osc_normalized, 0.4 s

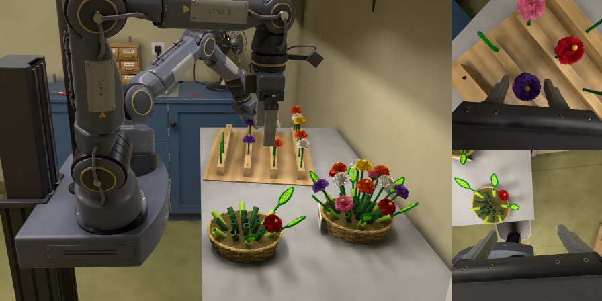R 389 -216 1204, 0 0 -100, 0 -100 0, 110. L 474 724 895, 32 24 -91, 61 -80 0, 62. Base. Camera 256 -1080 1512, 6 92 -38, 100 -6 2

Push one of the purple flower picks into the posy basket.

[0.000, 0.000, 0.000, 0.000, 0.000, 0.000, -1.00, 0.001, 0.001, -0.001, -0.003, 0.003, 0.001, 0.73, 0.000, 0.000, 0.000]
